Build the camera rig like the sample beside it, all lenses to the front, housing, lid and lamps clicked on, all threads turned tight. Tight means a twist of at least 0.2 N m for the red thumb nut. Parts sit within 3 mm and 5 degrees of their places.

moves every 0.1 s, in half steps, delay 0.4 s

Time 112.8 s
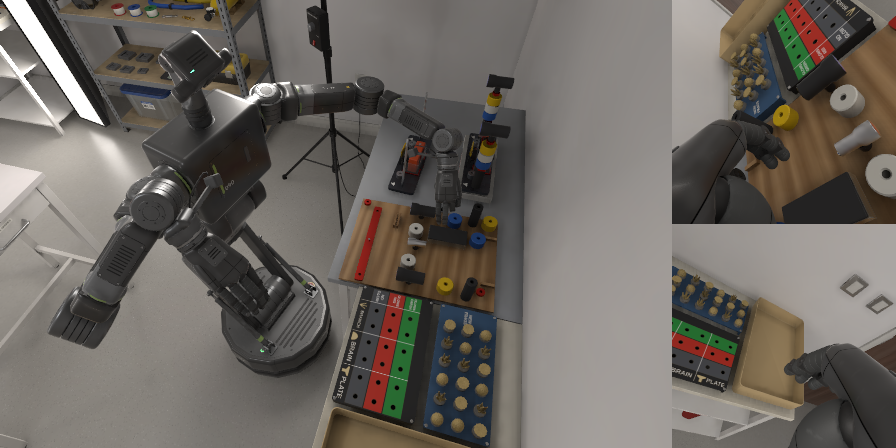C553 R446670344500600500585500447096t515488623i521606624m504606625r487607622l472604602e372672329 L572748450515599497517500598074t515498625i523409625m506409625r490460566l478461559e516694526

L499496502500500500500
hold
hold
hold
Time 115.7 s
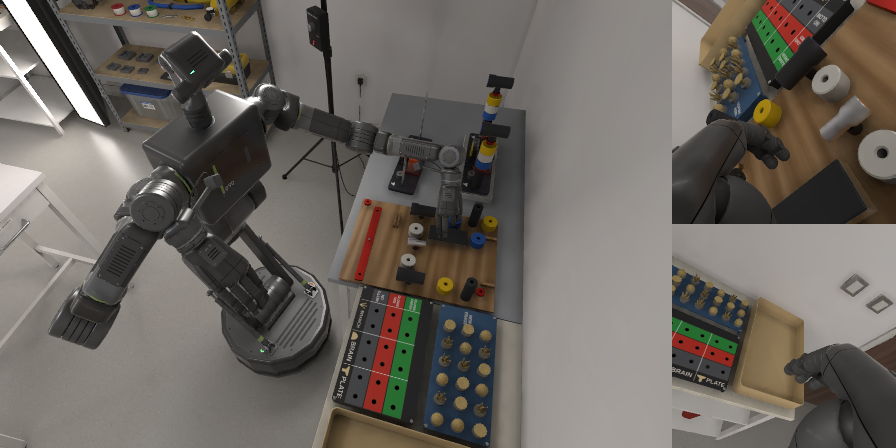C553 R446670344500600500585500447096t515488623i521606624m504606625r487607622l472604602e372673329 L575759448516599495526500597074t515498625i523409625m506408625r490460566l478461559e510720509

L506538501
L507542499501500498500
L507542499
L506538501
L504530500
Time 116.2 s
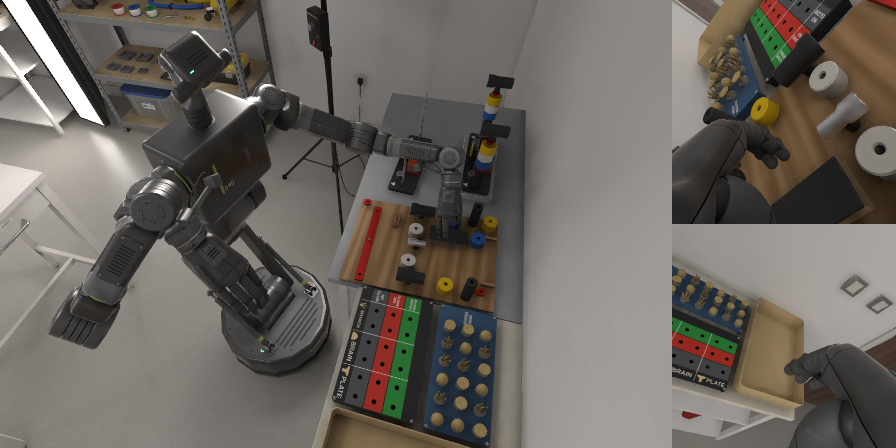C553 R446670344500600500585500447096t515488623i521606624m504606625r487607622l472604602e372673329 L576762448516599496526500597074t515498625i523409625m506408625r490460566l478461559e510720508

L503522499
L500510500
hold
hold
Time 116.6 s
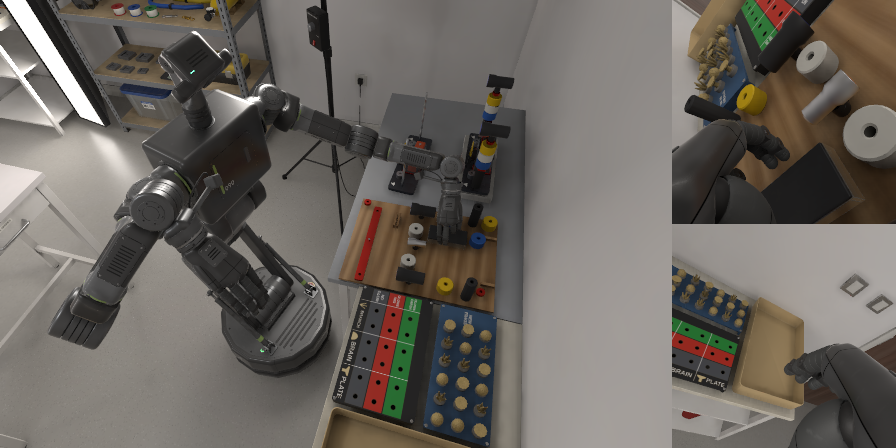C553 R446670344500600500585500447096t515488623i521606624m504606625r487607622l472604602e372673329 L577771448517598496526499597074t515498625i523409625m506408625r490460566l478461559e510720504

hold
Lt500497500i500506500m500505500
L499498502
Lt500497500i500506500m500505500
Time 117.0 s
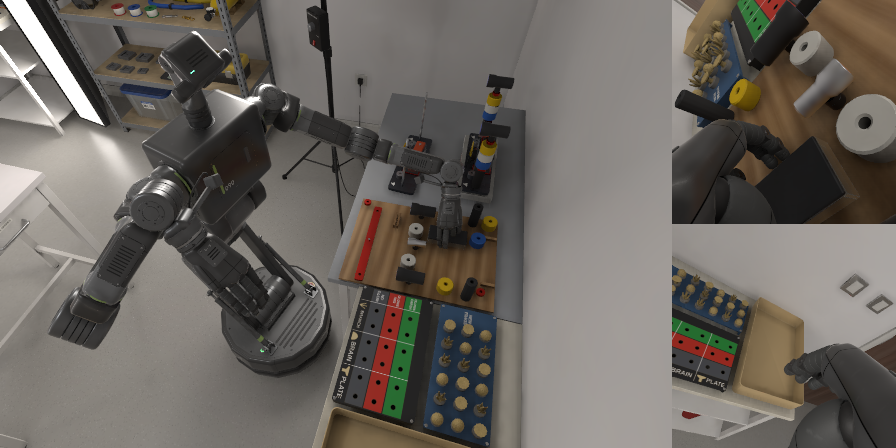C553 R446670344500600500585500447096t515488623i521606624m504606625r487607622l472604602e372673329 L578774447517598496526499597074t515498625i523409625m506408625r490460566l478461559e510720502

Lt500497500i500505500m500505500
Lt500497500i500506500m500505500
Lt500497500m500505500
Lt500497500i500505500m500505500
Lt500496500i500505500m500505500
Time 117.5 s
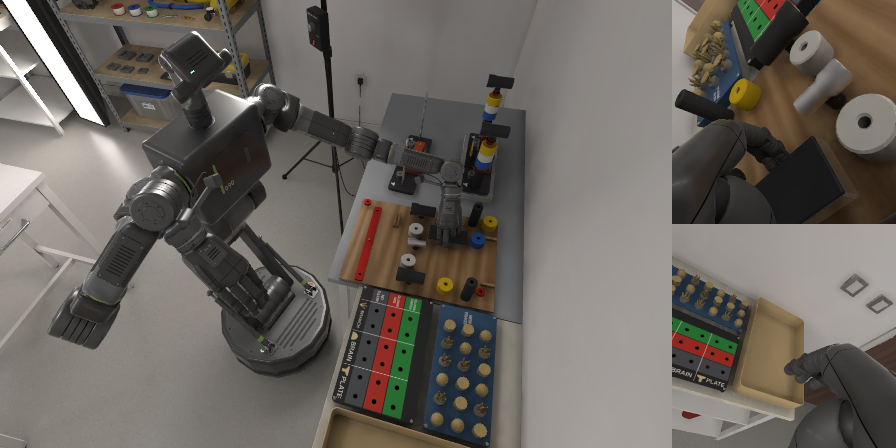C553 R446670344500600500585500447096t515488623i521606624m504606625r487607622l472604602e372673329 L578774447517598496526499597065t515495625i523416625m506414625r490460566l478461559e510720502

Lt500501500i501500500m500505500
Lt501500500i501500500m500501500
Lt501479498i499509499m500508498r500500499l501500499
Lt503459491i498519496m499517494r500500497l501500497
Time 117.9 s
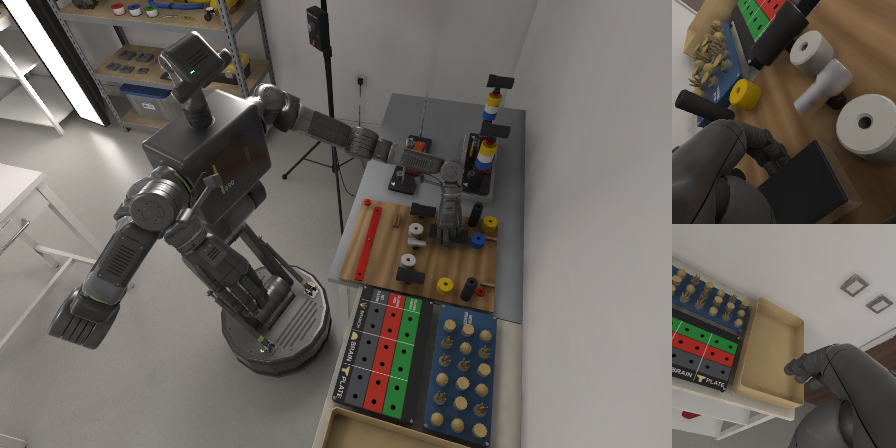C553 R446670344500600500585500447096t515488623i521606624m504606625r487607622l472604602e372673329 L578774447517598496526499597056t515492625i523421625m506420625r490460566l478461559e510720502

Lt504448483i497526493m499524491
Lr500500497l501500497
Lt505448481i498529492m499527490r500500497
Li498529492l500500498
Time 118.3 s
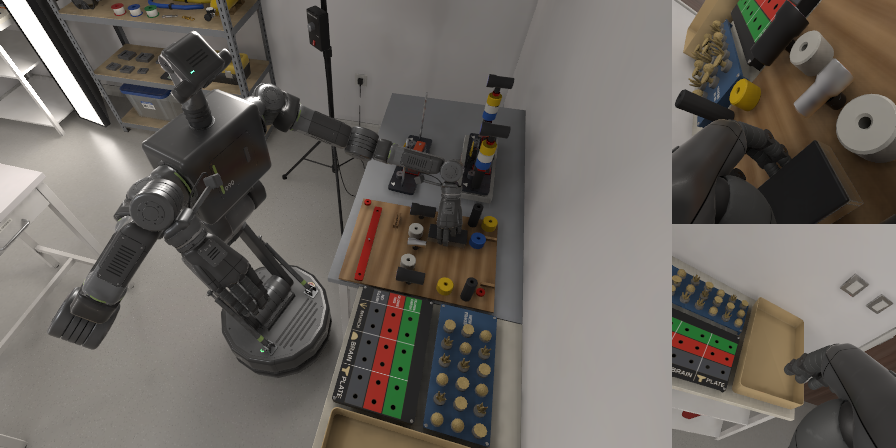C553 R446670344500600500585500447096t515488623i521606624m504606625r487607622l472604602e372673329 L578774447517598496526499597053t515490625i524422625m506422625r490460565l479461559e510720502

Lr500500497l500500498
hold
Lt504448481m500527490r500499497l500499498
hold
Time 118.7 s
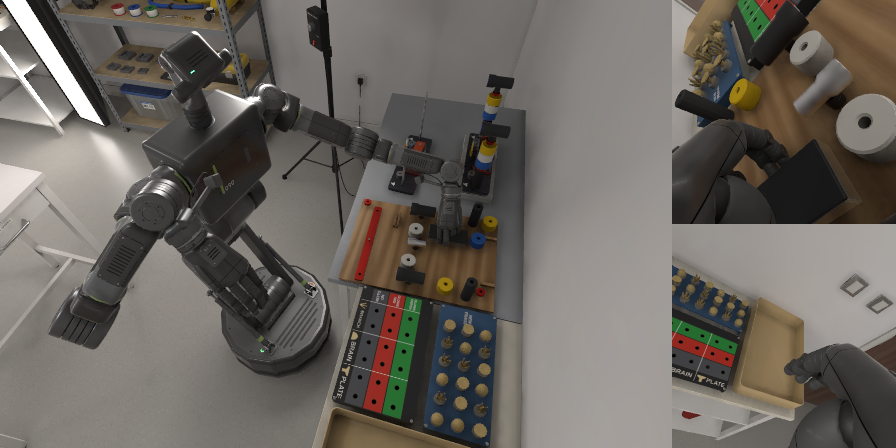C553 R446670344500600500585500447096t515488623i521606624m504606625r487607622l472604602e372673329 L578774447517598496526499597051t515489625i524423625m505422625r490460561l479461555e510720502

hold
Lr499499499l500499499
L499486502
L498464504
L497436510498496499500r500499499l500499499
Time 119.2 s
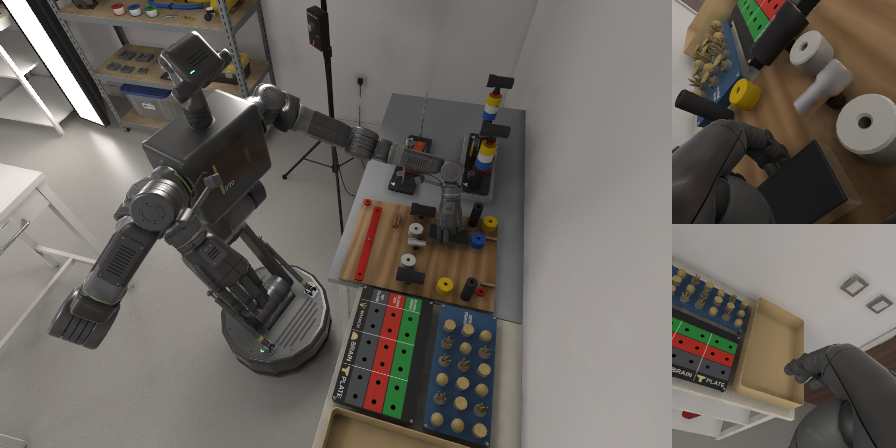C553 R446670344500600500585500447096t515488623i521606624m504606625r487607622l472604602e372673329 L578774447517598496526499597051t515489625i524423625m506422625r491459558l479460552e510720502

L494414521500492500500
L492400534500486500500
L491398540500480500500
L491400545500478500500
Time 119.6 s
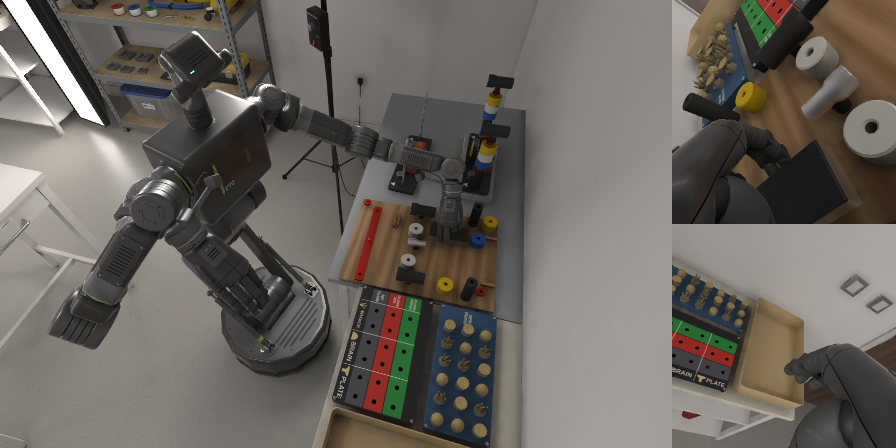C553 R446670344500600500585500447096t515488623i521606624m504606625r487607622l472604602e372673329 L578770447517598496526499597051t514489625i524423625m506422625r490458557l478459552e510720503

L490402547499478502500
L490402547499478502500
L490400547500478500500
L489402548500478500500
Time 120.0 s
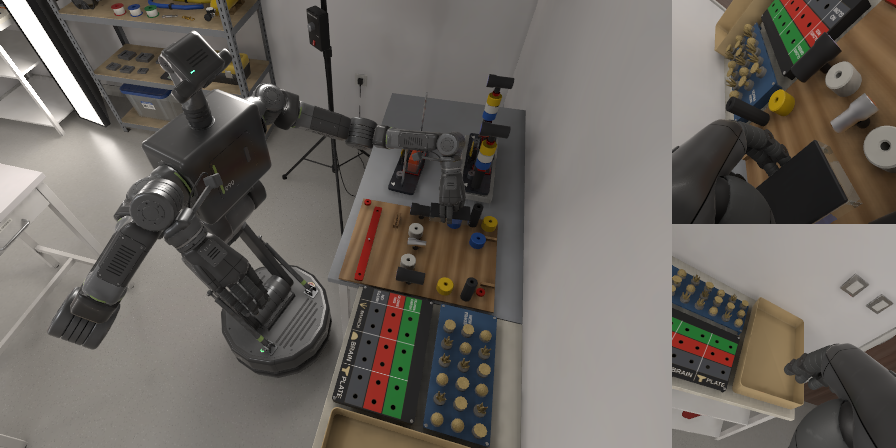C553 R446670344500600500585500447096t515488623i521606624m504606625r487607622l472604602e372673329 L577750454518598498514499599051t514489625i524423625m506422625r490458556l478458551e510719514

L490406551500476500500
L490412557500474500500
L487426563500470500500
L486444573500466500500
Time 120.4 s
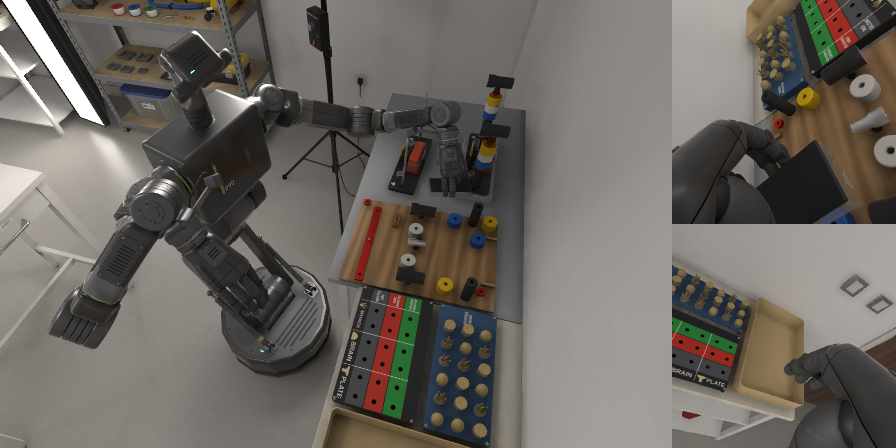C553 R446670344500600500585500447096t515488623i521606624m504606625r487607622l472604602e372673329 L575729464518598501498500600051t514489625i524423625m506422625r490458556l478458551e510715523

L486466578500462500500
L484480581502460501500
L482490585502460501500
L483496583499462502500
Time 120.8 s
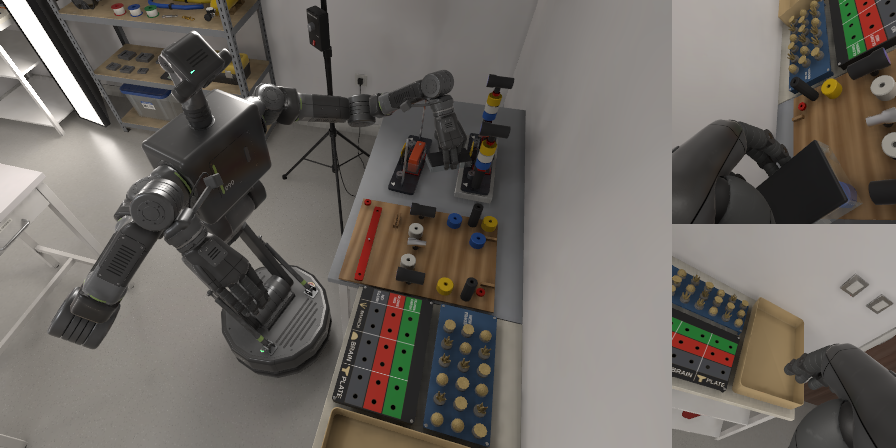C553 R446670344500600500585500447096t515488623i521606624m504606625r487607622l472604602e372673329 L573713477518598504478500598051t514489625i524423625m506422625r490458556l478458551e510710531

L485500584500460500500
L483498583500460500500
L483498583502460501500
L484496581502460501500
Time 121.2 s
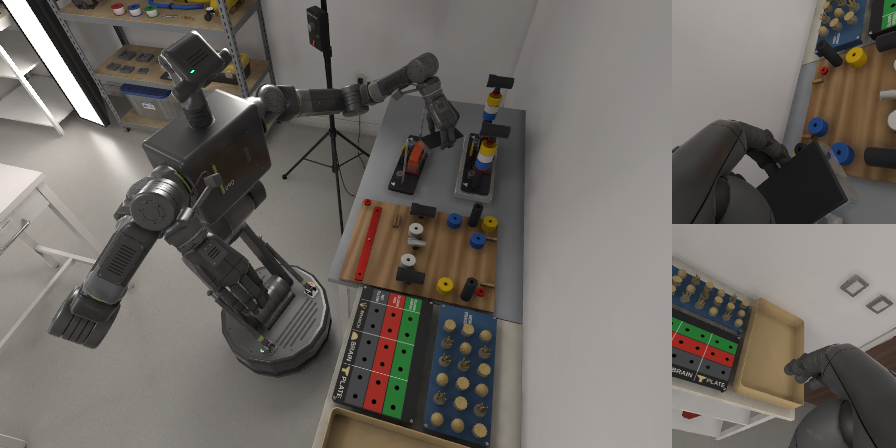C553 R446670344500600500585500447096t515488623i521606624m504606625r487607622l472604602e372673329 L570710494515598509451499587051t514489625i524423625m506422625r490458556l478458551e504708545

L484498581500460500500
L485504580500460500500
L485514580502462501500
L488534570502466501500
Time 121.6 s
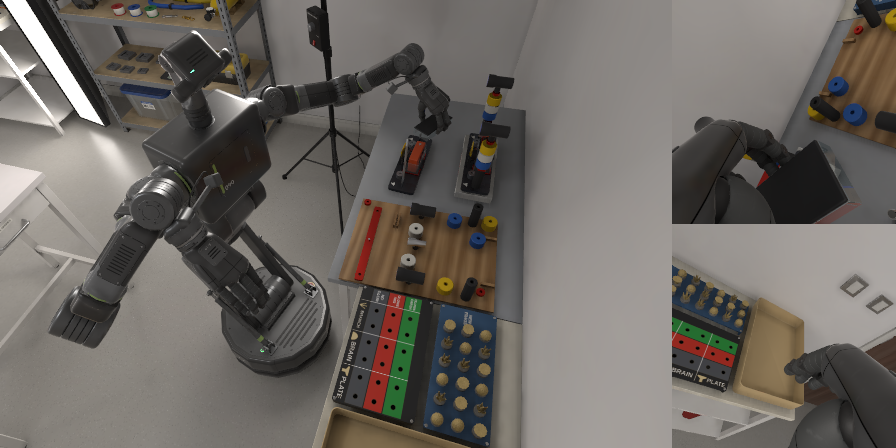C553 R446670344500600500585500447096t515488623i521606624m504606625r487607622l472604602e372673329 L566710512512598513428499569051t514489625i524423625m506422625r490458556l478458551e495707558

L490560555502472501500
L493586537502482501500
L496602518502492501500
L497610505t506448481
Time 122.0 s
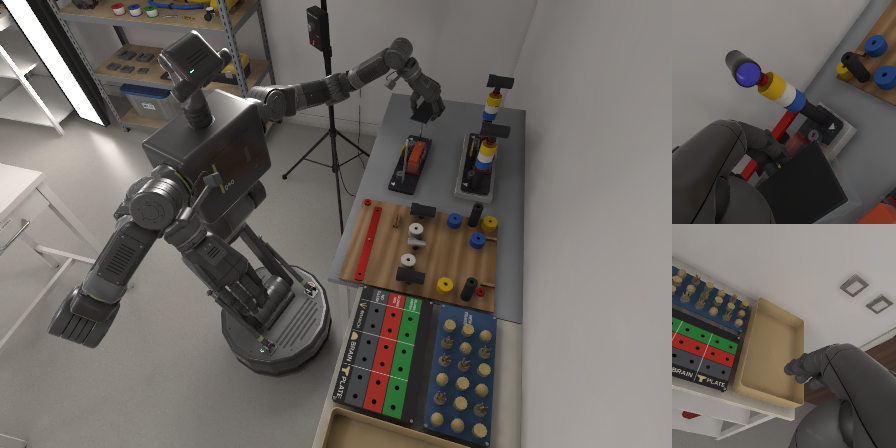C553 R446670344500600500585500447096t515488623i521606624m504606625r487607622l472604602e372673329 L563712529508598516412500547051t514489625i524423625m506422625r490458556l478458551e487710564

L500612500
L499598497
L499580497
L499550497
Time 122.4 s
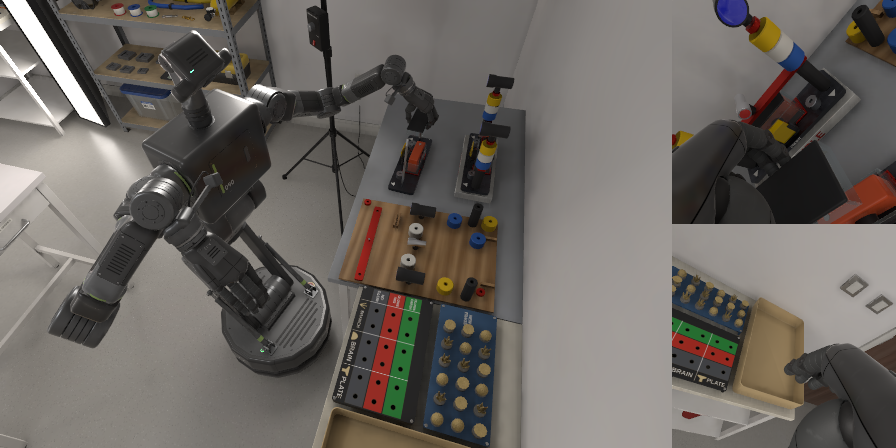C553 R446670344500600500585500447096t515488623i521606624m504606625r487607622l472604602e372673329 L562731536506598517407499536051t514489625i524423625m506422625r490458556l478458551e479723563

L498522499
L498502499500498500500
hold
hold
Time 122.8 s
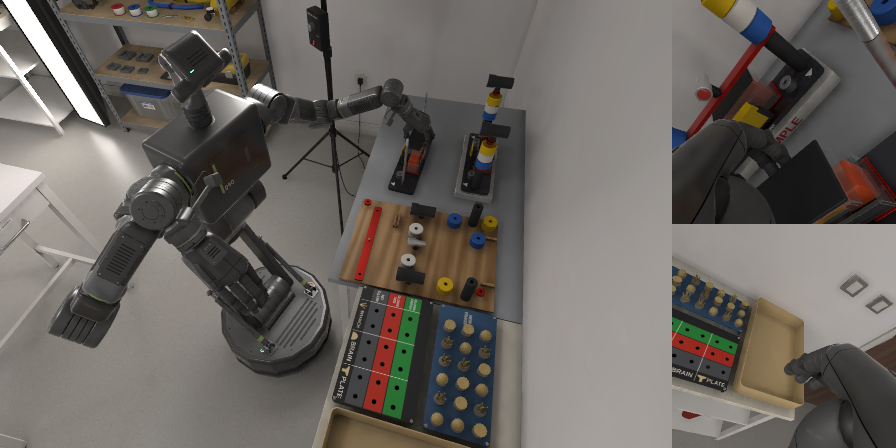C553 R446670344500600500585500447096t515488623i521606624m504606625r487607622l472604602e372673329 L562750536506598517407499537051t515489625i524423625m506422625r490458556l478458551e471733559

L503506495498498499500
L505512494498496499500
L503510495
L502502496501498498500
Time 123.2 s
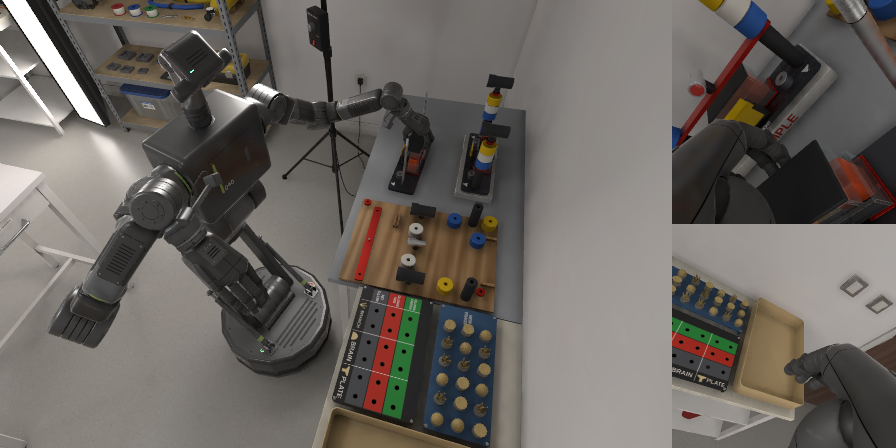C553 R446670344500600500585500447096t515488623i521606624m504606625r487607622l472604602e372673329 L562752536505598517407499536051t515489625i524423625m506422625r490458556l478458551e470734559

hold
hold
hold
hold
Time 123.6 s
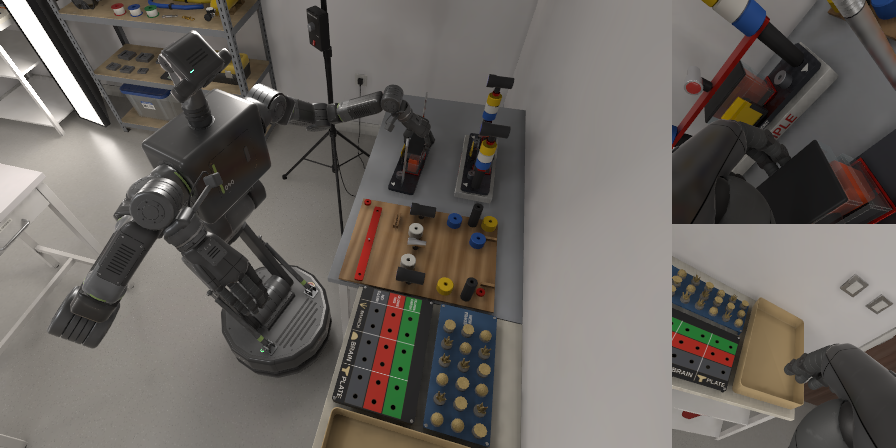C553 R446670344500600500585500447096t515488623i521606624m504606625r487607622l472604602e372673329 L563754535505599516406500534051t515489625i524423625m506422625r490458556l478458551e470735558

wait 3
L498504499
L498510499499500502500
L498512499
L501512498
L500514500
L498516499
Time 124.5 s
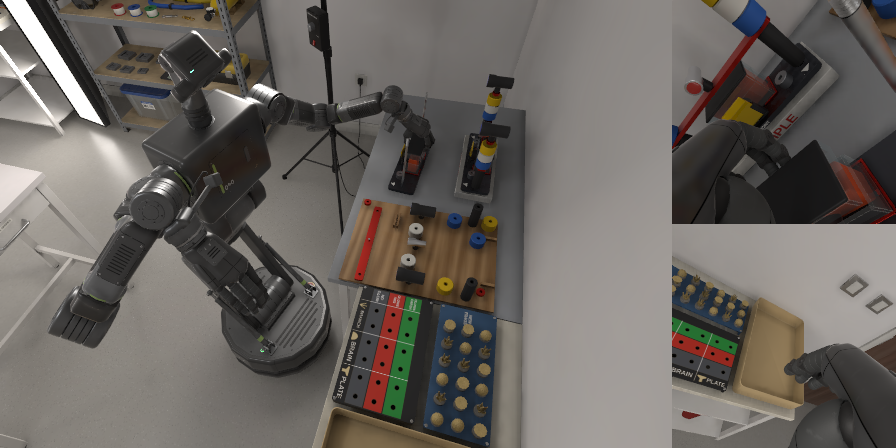C553 R446670344500600500585500447096t515488623i521606624m504606625r487607622l472604602e372673329 L563754535506598516406500534051t515489625i524423625m506422625r490458556l478458551e470735558

hold
L500502500
L500498500
hold
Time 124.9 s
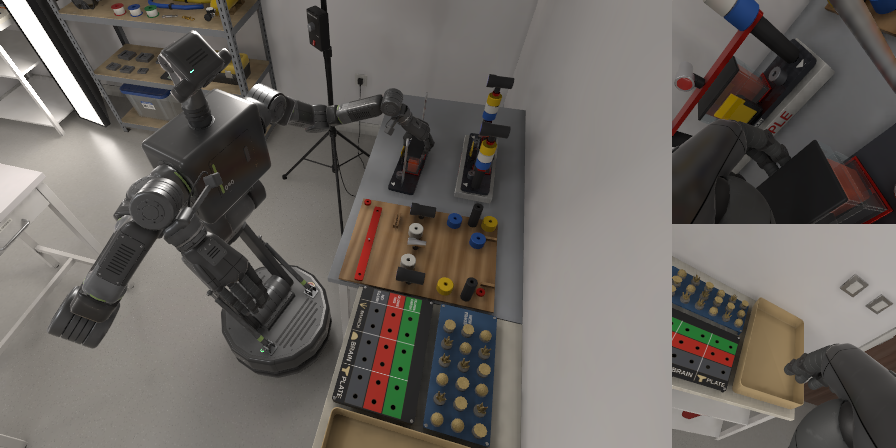C553 R446670344500600500585500447096t515488623i521606624m504606625r487607622l472604602e372673329 L563757535505599516406499534051t515489625i524423625m506422625r490458556l478458551e469736557

hold
L500502500
L500508500
L500514500
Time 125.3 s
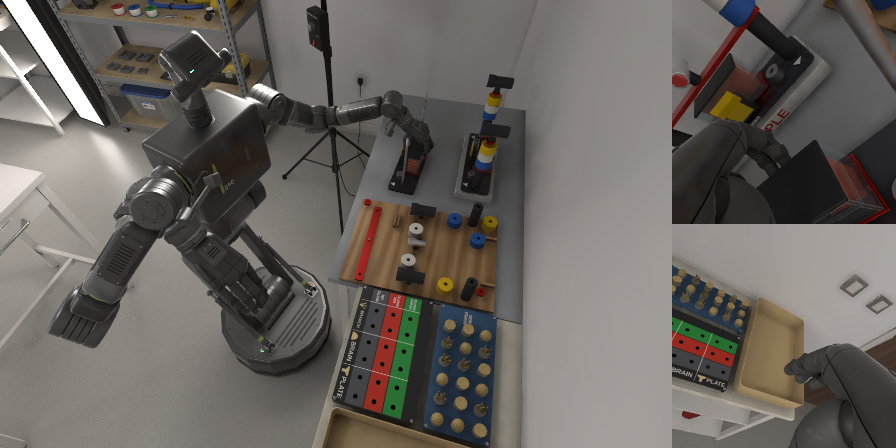C553 R446670344500600500585500447096t515488623i521606624m504606625r487607622l472604602e372673329 L563759535505599516406500534051t515489625i524423625m506422625r490458556l478458551e468737557

L498514499
L498520499
L498526499
L500532500499502502500
L500536500
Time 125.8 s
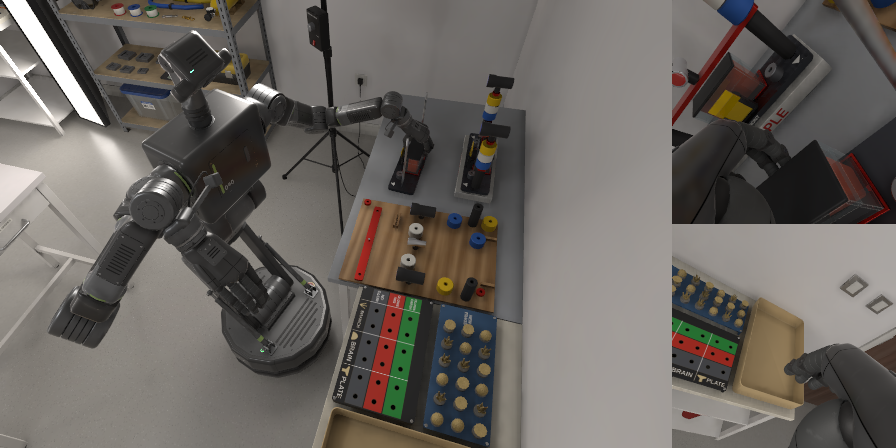C553 R446670344500600500585500447096t515488623i521606624m504606625r487607622l472604602e372673329 L563760535506599516406500534051t514489624i524423625m506423625r490458556l478458551e468737557

L499536502
hold
hold
hold
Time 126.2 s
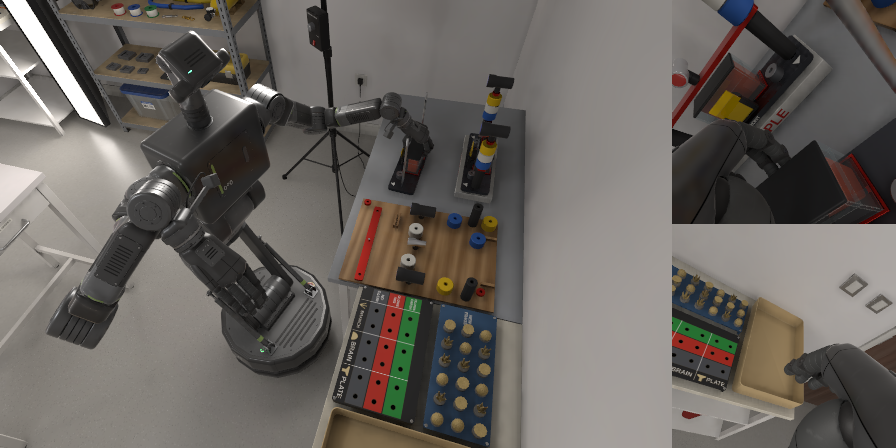C553 R445670344500600500585500447096t515488623i521606624m504606625r487607622l472604602e372673329 L563760535507598516406501534051t514489624i524424625m506423625r490458556l478458551e468738557

L497524501
L497512501
L498502499
L498494499
L498494499
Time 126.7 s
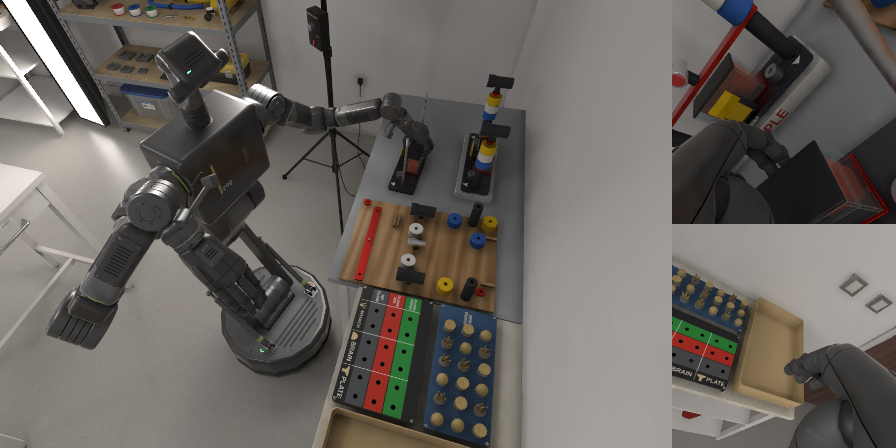C553 R445670344500600500585500447096t515488623i521606624m504606625r487607622l472604602e372673329 L563760535507598516406501534051t514489624i524424625m506423625r490458556l478458551e468738556

hold
hold
hold
L498496499t503459490i498521496m500520494
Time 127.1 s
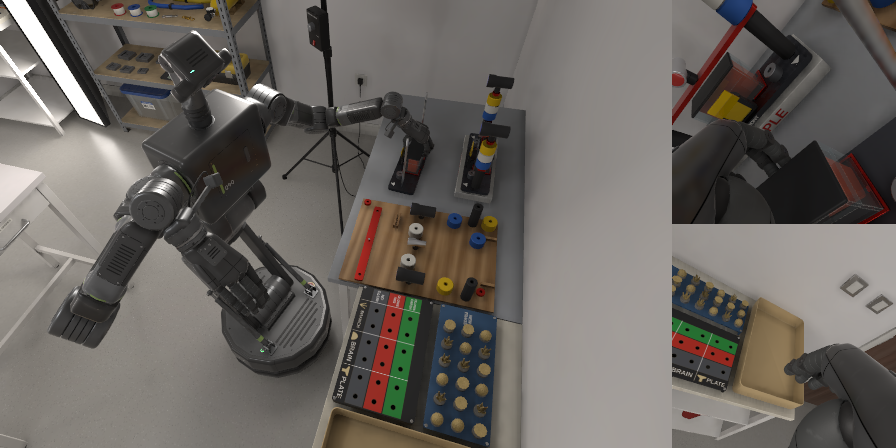C553 R446670344500600500585500447096t515488623i521606624m504606625r487607622l472604602e372673329 L563760535505599516406500534051t514489624i524424625m506423625r490458556l478458551e468737557

L498498499t501485499i499507499m500507499
Lt500501500i500499500m499500500
Lt500501500i500499500m499499500
Lt500501500i500499500m500499500
Lt500501500i500498500m500498500
Lt500505500i500495500m500495500r500501501l500501501
Li500491500m500490500r500503503l500500503
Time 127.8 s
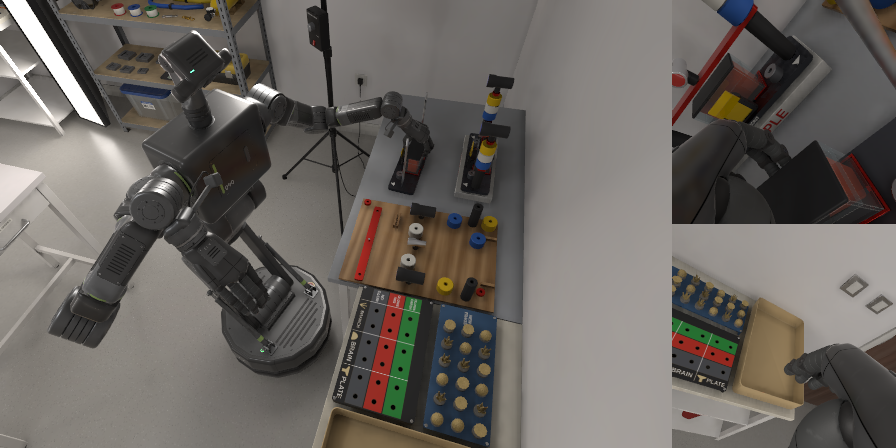C553 R446670344500600500585500447096t515488623i521606624m504606625r487607622l472604602e372673329 L563760535506599516406500534054t515491624i524422625m506422625r490458556l478458551e468737557

L498494499t500501500i500494500m500494500r500502506l500501504
L499474497t500498500i500498500m500499500l501503504
L501450494500498500500t501497500r500500503l501502505
L506428474500496500500r500500502
L509416451497494501500t500498500r500500502
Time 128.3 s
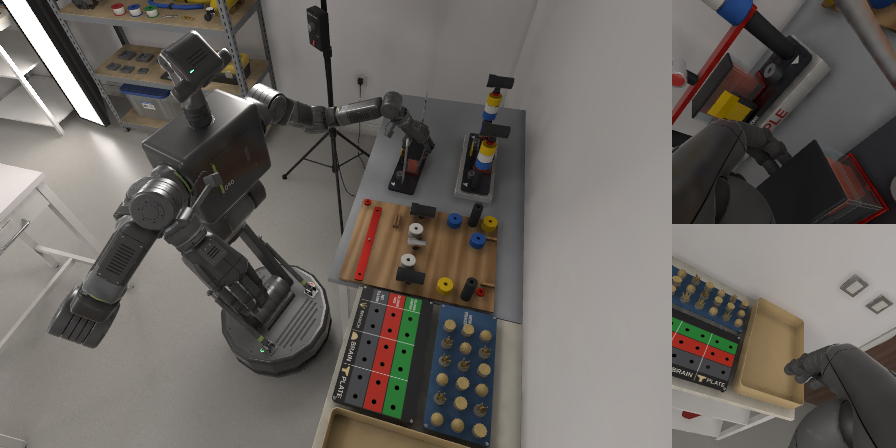C553 R446670344500600500585500447096t515488623i521606624m504606625r487607622l472604602e372673329 L563760535506599516406500534065t514496624i524416626m506415626r490459557l478459552e468737557

L511412432497492501500t500499500r500500502l500500502
L512416421497490501500r500500502
L513420419497488501500r500500502
L511424423497490501500
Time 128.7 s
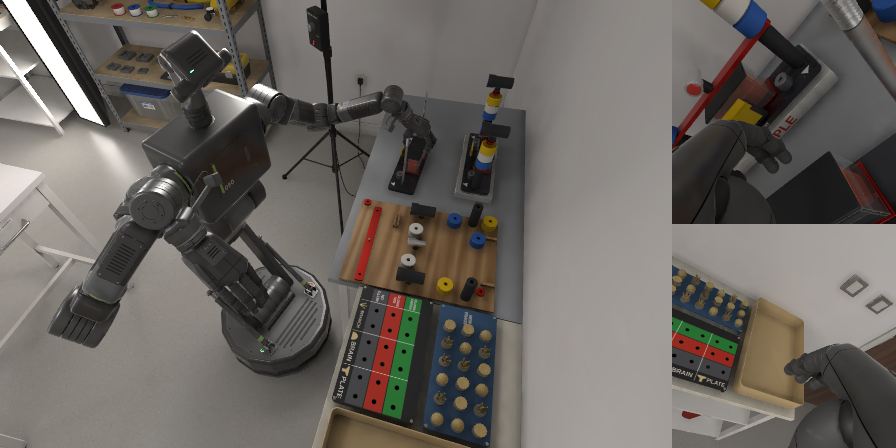C553 R446670344500600500585500447096t515488623i521606624m504606625r487607622l472604602e372673329 L563751533505599515406500533065t515493624i524413626m506414626r490460563l479461558e472734558

L509440437497492501500
L507456454497494501500
L503478477
hold
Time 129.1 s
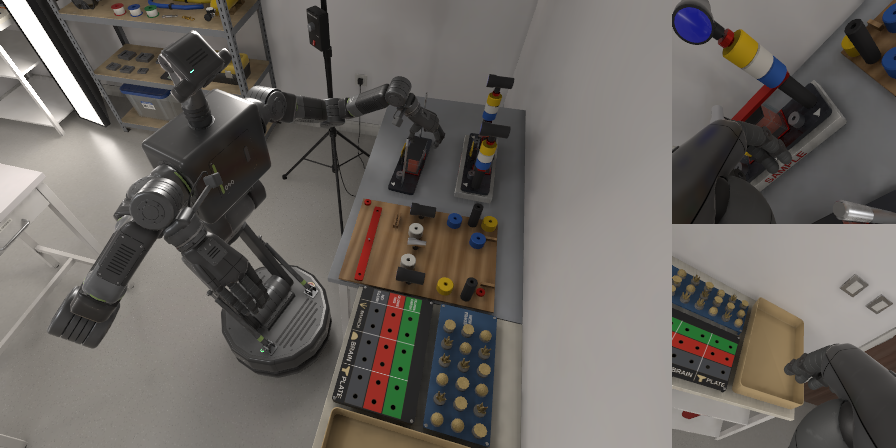C553 R446670344500600500585500447096t515488623i521606624m504606625r487607622l472604602e372673329 L566734517504599514404500526064t515493624i524413626m506414626r490460565l478461560e486727554

L498498499
hold
hold
L499496497501500498500
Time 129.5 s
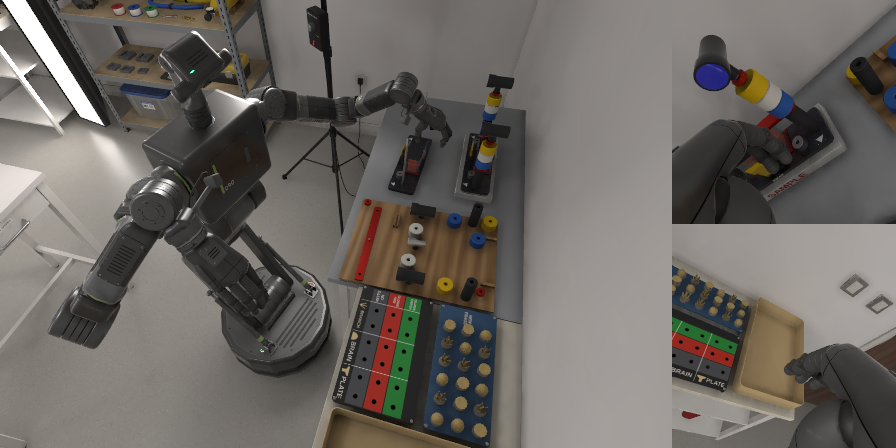C553 R446670344500600500585500447096t515488623i521606624m504606625r487607622l472604602e372673329 L567724508502599513402500522064t515493624i524413626m506414626r490460566l478461560e495722548

L501490489502504496500
L503482477500506496500e510488498
L503474463499510493500e515478501
L502468454499512493500e518468504
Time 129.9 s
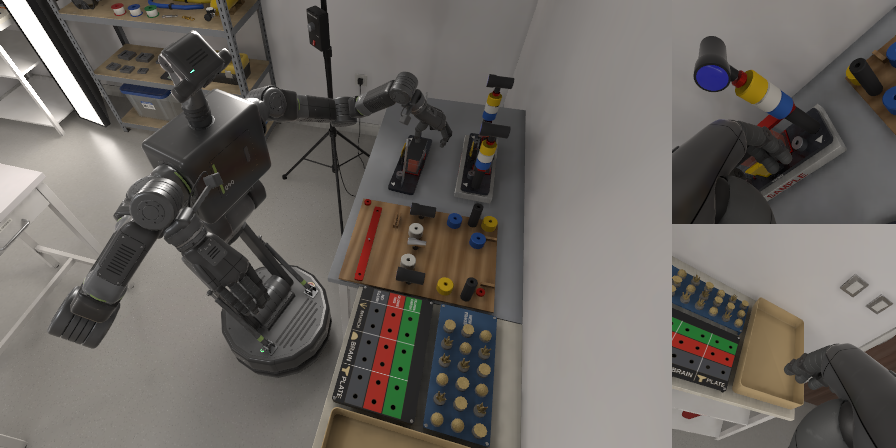C553 R446670344500600500585500447096t515488623i521606624m504606625r487607622l472604602e372673329 L567724507503599513402500522064t515493624i524413626m506414626r490460566l478461560e495722548

L499464448500514491500e520462505
L496462445498514490500e518454509
L492466445499516493500e516450512
L488468447499516493500e515444514
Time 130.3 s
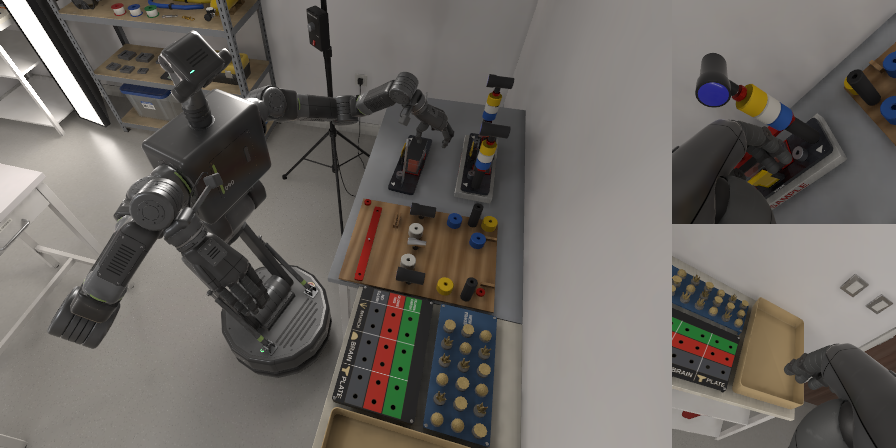C553 R446670344500600500585500447096t515488623i521606624m504606625r487607622l472604602e372673329 L568721503506599513403503526064t515493624i524413626m506414626r490460566l478461560e497720547

L484474452498514495500e511442519
L481482462496512498500e505442522
L478490471497510501500e498442526
L478498482498506504500e496442527
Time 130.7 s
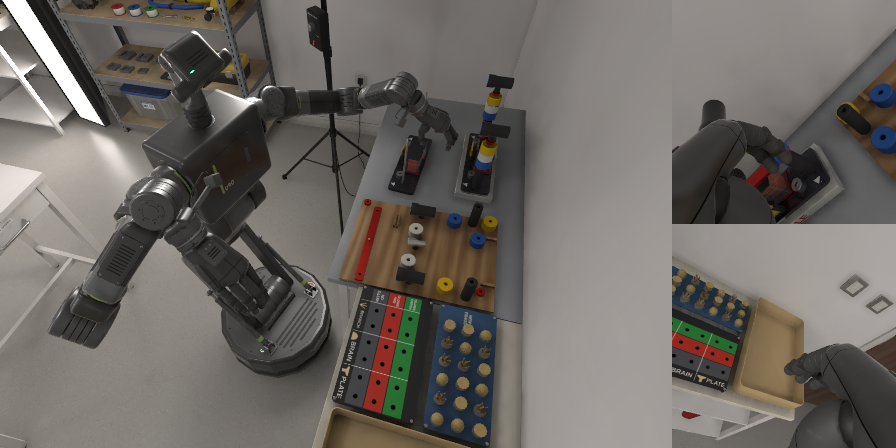C553 R446670344500600500585500447096t515488623i521606624m504606625r487607622l472604602e372673329 L568714492514598512407508536064t515493624i524413626m506414626r490460566l478461560e501710549

L477504493496504507500e491446527
L477510502494500508500e482458531
L476514508493498510500e481458529
L476518513492496512500e479466530
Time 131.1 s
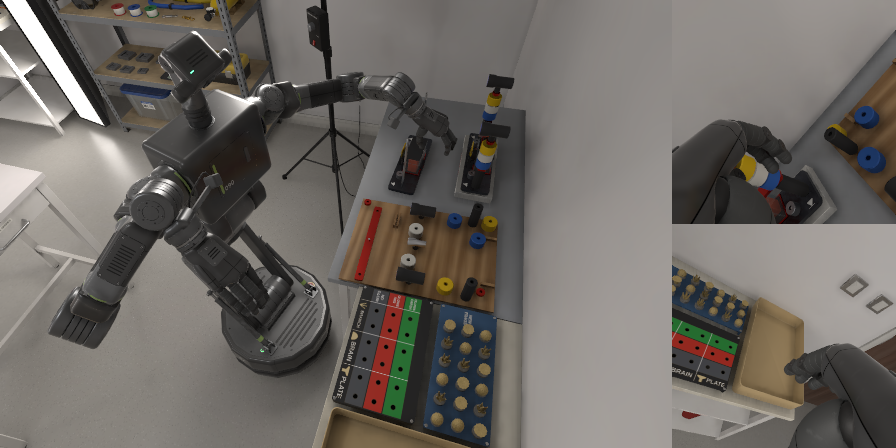C553 R446670344500600500585500447096t515488623i521606624m504606625r487607622l472604602e372673329 L564711483516598510411510544064t515493624i524413626m506414626r490460566l478461560e502698553

L479518516492494512500e481472524
L481514515493494510500e482476522
L484514514493494510500e483486516
L486512511496496509500e488492514
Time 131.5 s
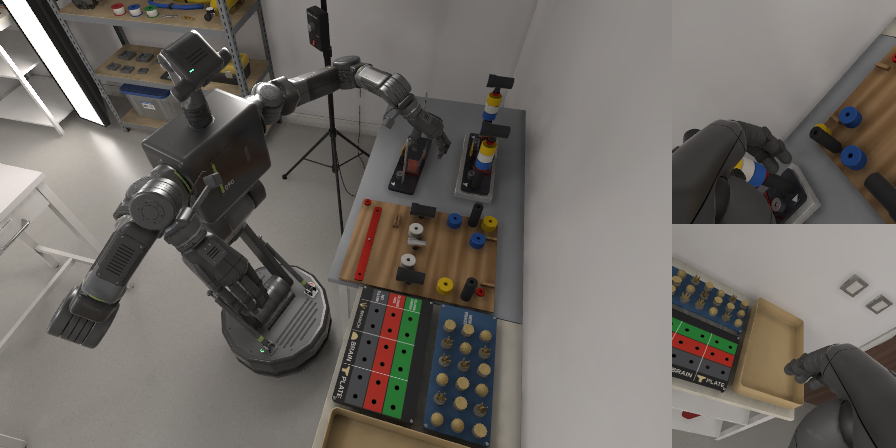C553 R446669344500600500585500447096t515488623i521606624m504606625r487607622l472604602e372672329 L560713483511599507411507544064t515493624i524413626m506414626r490460566l478461560e499688559

L490508506496498507500e490494511
L494504504498498504500e495496506
hold
hold
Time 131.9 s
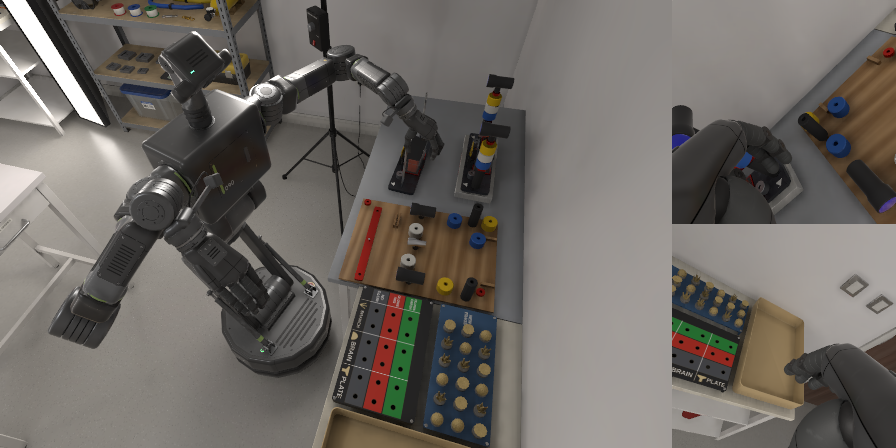C553 R446670344500600500585500447096t515488623i521606624m504606625r487607622l472604602e372673329 L555717486503600502408502540064t515493624i524413626m506414626r490460566l478461560e495684563

L500496500
L500478500
L501460494498500499500
L506462479495496502500
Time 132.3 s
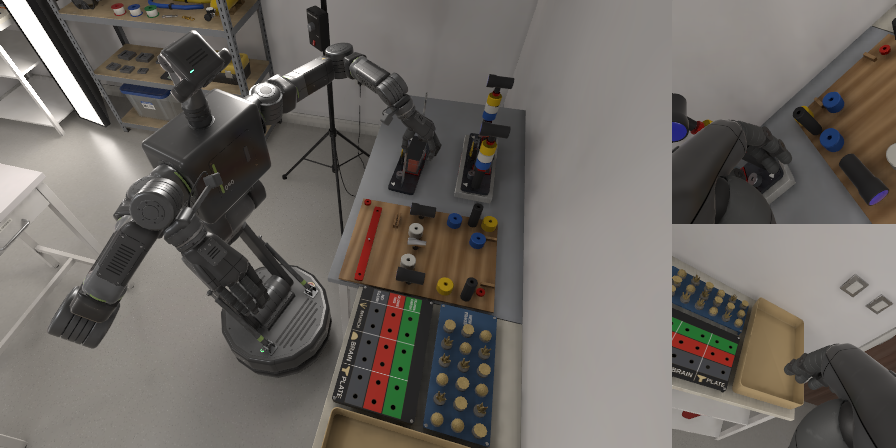C553 R446670344500600500585500447096t515488623i521606624m504606625r487607622l472604602e372673329 L554718487500600500408500539064t515493624i524413626m506414626r490460566l478461560e494683565

L515476461492492503500t500497500i500502500m500503500
L524500438488488505500t500495500i500505500m500505500
L532520422484486505500t500495500m500505500
L534532412481484506500t500495500i500505500m500505500
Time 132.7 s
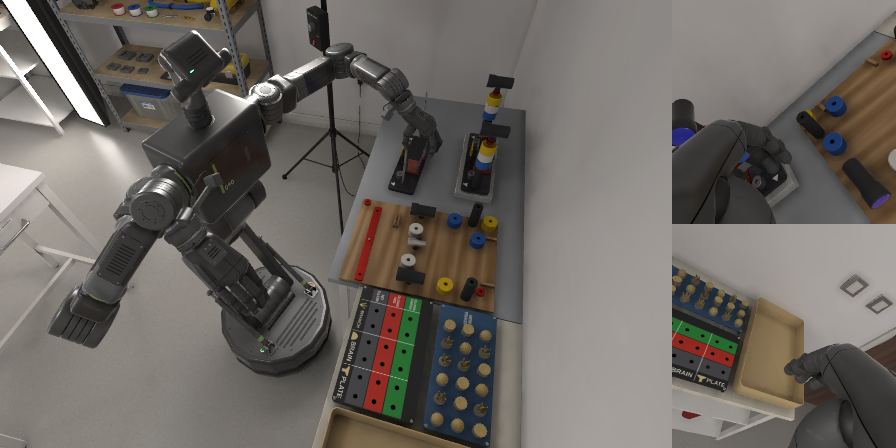C553 R446670344500600500585500447096t515488623i521606624m504606625r487607622l472604602e372673329 L554713486500600499408500538064t515493624i524413626m506414626r490460566l478461560e495682564

L535536410481484506500i499502500m500502499
L533536411480484504500t501482498i499509499m500509498r500499498l501500498e537516438
L533538411481484502500t500498500i500502500m500502500r500499500l501500500e533518438
L532534413479484501500t501487498i500508499m500506499r500500499l500500499
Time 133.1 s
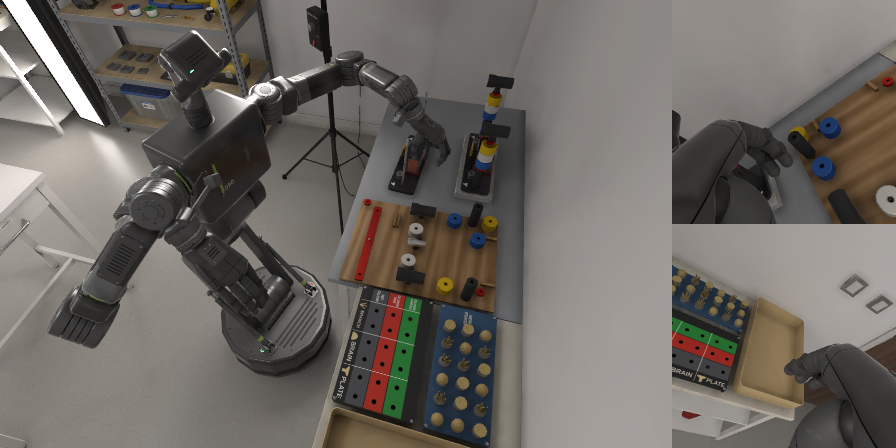C553 R446670344500600500585500447096t515488623i521606624m504606625r487607622l472604602e372673329 L560714472497599489405500530054t515488624i524418626m506419626r490460566l478461560e503684555

L532534413479484503500t499508501i500497501m500496501r500500501l500500501
L532536413479482501500i500497500
L531538415479482501500
L532536413480484499500
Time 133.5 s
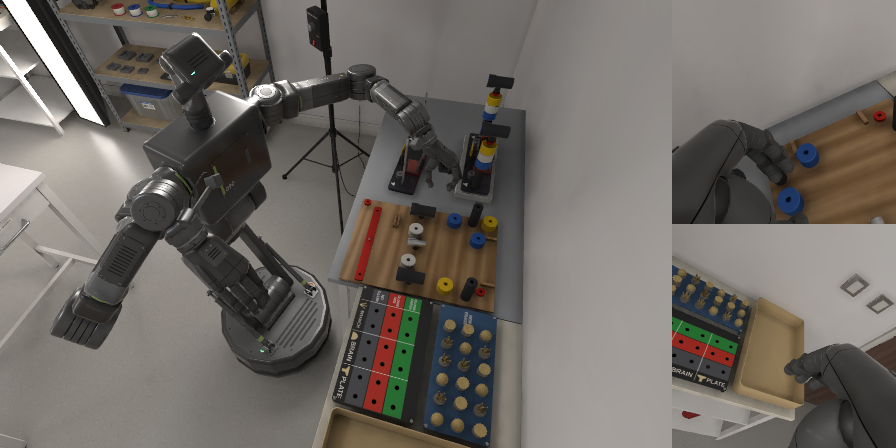C553 R446670344500600500585500447096t515488623i521606624m504606625r487607622l472604602e373673329 L567722452495597476402500519039t516478624i524424625m506425625r490459565l479461559e511689542

L532536413480484499500
L532536413480484499500
L531538415479484498500
L529542414481484497500
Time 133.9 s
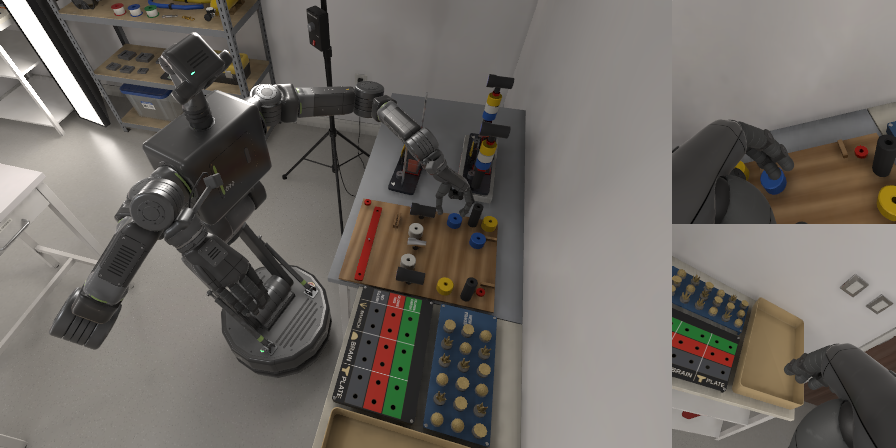C553 R446670344500600500585500447096t515488623i521606624m504606625r487607622l472604602e373673329 L574730433497592461400499507048t515484625i524422625m506422625r490460566l479461560e516695527

L526546419484486496500e490524412
L519548434488490496500e486518424
L510548453
L503532477498498499500
